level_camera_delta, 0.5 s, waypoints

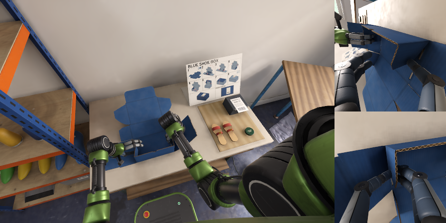R 32 871 381, -18 98 -6, -95 -19 -24, 0, tips 0 -3 141, 12 10 146, -12 10 146. L -173 842 317, 76 57 31, -53 82 -22, 77, tips 0 47 146, 12 -48 147, -12 -48 147. Base. Head -16 56. Camera 928, 0 83 56, 100 0 0

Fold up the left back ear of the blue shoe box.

R501511497499500499500t500516491i500479491m500480491 L465501493500500500502t500502500i500500500m500500500 E500500
